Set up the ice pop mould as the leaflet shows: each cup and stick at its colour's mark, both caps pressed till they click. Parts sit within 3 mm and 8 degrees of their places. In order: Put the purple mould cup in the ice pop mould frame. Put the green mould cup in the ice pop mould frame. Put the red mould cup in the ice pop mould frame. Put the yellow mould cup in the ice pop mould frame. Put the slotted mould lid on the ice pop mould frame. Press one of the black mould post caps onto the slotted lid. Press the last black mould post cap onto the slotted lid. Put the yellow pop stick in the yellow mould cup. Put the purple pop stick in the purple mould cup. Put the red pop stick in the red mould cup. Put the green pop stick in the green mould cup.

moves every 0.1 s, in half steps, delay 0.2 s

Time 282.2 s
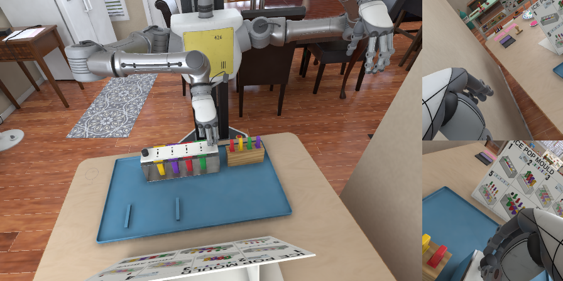C543 R490630394500600500511500401013t516537633i525566635m506565634r489546560e401568419 L603579415500600500489500599104t509510633i525388635m507387635r489387631e641581499

R499500503t499523491
R499504503t499523491
R497508503t499523491
R497510503t498523491
R497510503t498523491
R499510503t498523491
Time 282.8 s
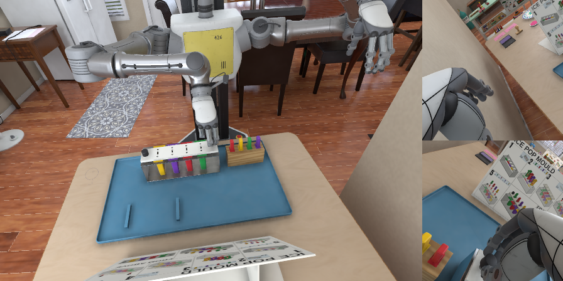C543 R490632394500600501511501401013t516537633i525566635m506565634r489546560e401569419 L603579415500600500489500599104t509510633i525388635m507387635r489387631e641581499

R498508501t498523491
R498510501t498523491
R499508503t498523491
R499508503t498523491
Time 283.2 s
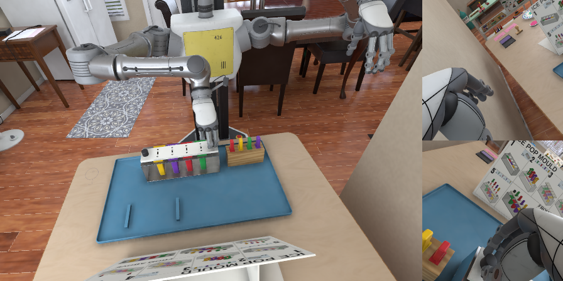C543 R490634394500600500511500401013t516537633i525566635m506565634r489546560e401570419 L603579415500600500489500599104t509510633i525388635m507387635r489387631e641581499

R499510503t498523491m500490496
R498514501t498523491
R498514501500498500500t498523491
R499498503500500500500t497523491
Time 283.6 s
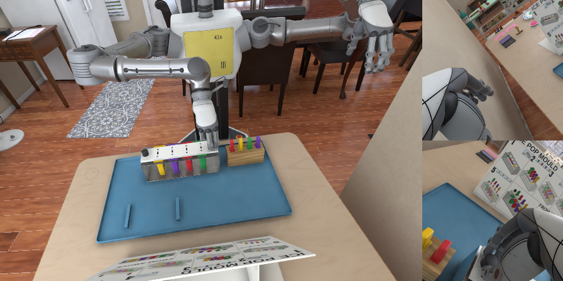C543 R490635394500600500511500401012t516537633i525566635m506564634r489546560e401571418 L603579415500600500489500599104t509510633i525388635m507387635r489387631e641581499

Rt497523491m500491496
Rt497523491
Rt497523491
Rt497523491
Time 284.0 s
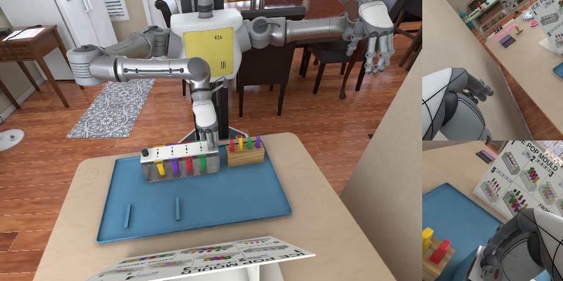C543 R490635394500600500511500401013t516537633i525566635m507564634r489546560e401571419 L603579415500600500489500599104t509510633i525388635m507387635r489387631e641581499

Rt497523491
Rt498514495i499491497m500494498
R499498503500498500500t500502500i500498500m500499500
Rt500499500i500501500m500501500
R499496503
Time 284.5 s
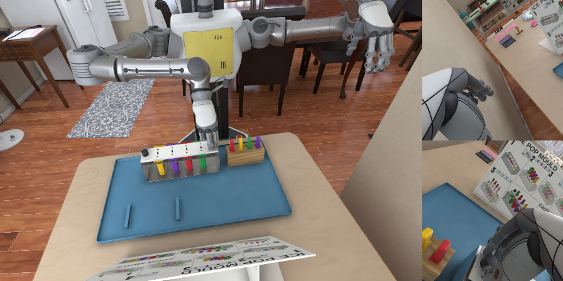C543 R490635394500600500511500401014t516536634i526566635m507565635r489546560e401571419 L603579415500600500489500599104t509510633i525388635m507387635r489387631e641581499

R499488503i500501500m500501500
R499470503t500499500i500501500
R505450502t499497500i500504500m500503500
R520430507t499494500i500506500m500507500r500498504
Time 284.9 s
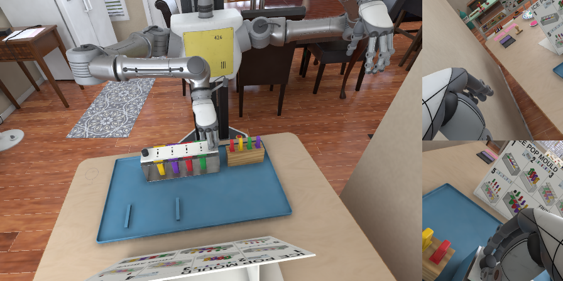C543 R490633394500600500512500401017t516534634i526568636m507567635r489546560e401569419 L603579415500600500489500599104t509510633i525388635m507387635r489387631e641581499

R545436511m500506500r500499506
R572470515t499496500i500502500r500499506
R591510519m500501500r500499506
R593534518r500499505
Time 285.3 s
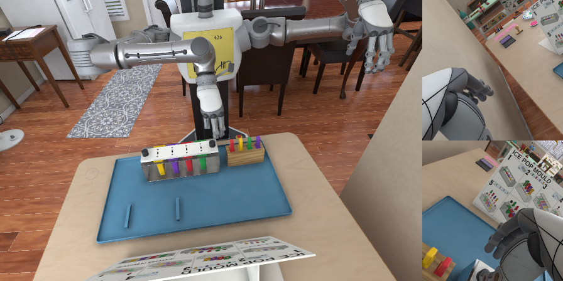C543 R499622396500600500512500401029t515529634i526574636m507573635r489545566e409564418 L603579415500600500489500599104t509510633i525388635m507387635r489387631e641581499

R577542515r500499504
R547542512
R520534507
R504518505
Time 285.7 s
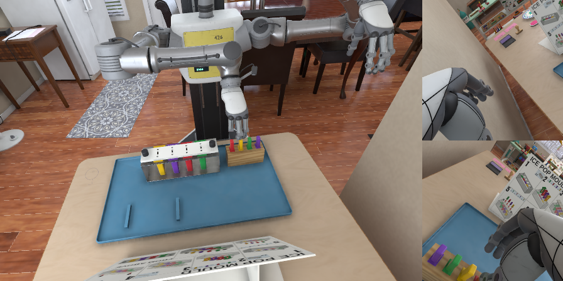C543 R516630398499600500512500401030t515528634i526574636m507574635r489543571e427568414 L604579415500600500489500599104t509510633i525388635m507387635r489387631e641581499

hold
hold
hold
hold
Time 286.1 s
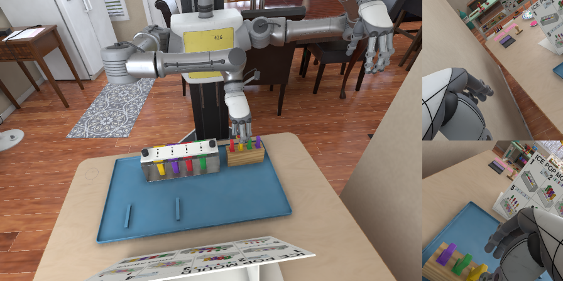C543 R517632399500600500512500401030t515528634i526574636m507574635r489543571e428569414 L603579415500600500489500599104t509510633i525388635m507387635r489387631e641581499

Ri500501500
Rt499493502i499509502m499494496
Rt497481502i497522502m498478479
Rt495470500i493530500m499474461
Rt495470498i494526498m501484458
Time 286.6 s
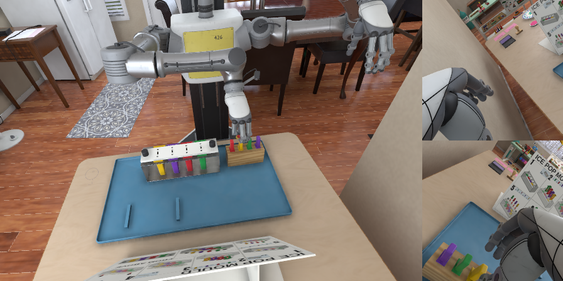C543 R517632399500600500512500401038t513520636i525584638m505564628r489543571e428569414 L603579415500600500489500599104t509510633i525388635m507387635r489387631e641581499

Ri494517496m501496469
hold
Ri498503499m501499494
hold
